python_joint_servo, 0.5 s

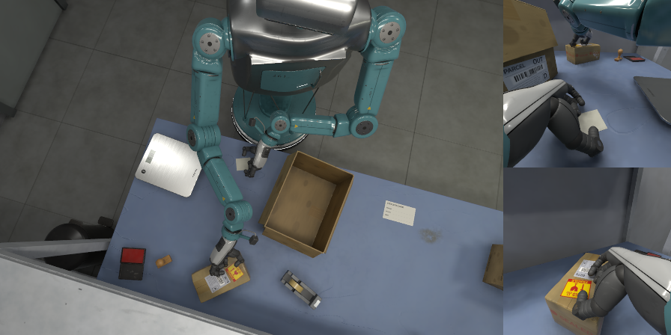R joints 59 15 -33 70 -16 -62 112, 783 -246 89, 67 23 -71, 41 -91 9, 22, tips 16 20 106, 17 71 107, 7 44 74. L joints 56 5 -94 102 -10 -67 122, 403 -181 15, 2 -67 -74, -100 -2 0, 32, tips 16 -15 108, 15 -80 109, 6 -44 74. Torso joints 129. Camera 665 -159 1128, -21 1 -98, 7 100 -1
right.servo_j([1.021, 0.260, -0.571, 1.226, -0.273, -1.081, 1.957])
right.gripper.move(0.022)
right.move_thumb(0.016, 0.020, 0.106)
right.move_index(0.017, 0.071, 0.107)
right.move_middle(0.007, 0.044, 0.074)
left.servo_j([0.978, 0.083, -1.639, 1.786, -0.174, -1.166, 2.137])
left.gripper.move(0.032)
left.move_thumb(0.016, -0.015, 0.108)
left.move_index(0.015, -0.080, 0.109)
left.move_middle(0.006, -0.044, 0.074)
torso.move(0.129)

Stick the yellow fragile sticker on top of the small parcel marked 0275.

right.servo_j([1.079, 0.228, -0.555, 1.129, -0.164, -1.009, 1.889])
right.gripper.move(0.019)
right.move_thumb(0.016, 0.023, 0.106)
right.move_middle(0.007, 0.044, 0.073)
left.move_thumb(0.015, -0.015, 0.107)
left.move_index(0.016, -0.079, 0.108)
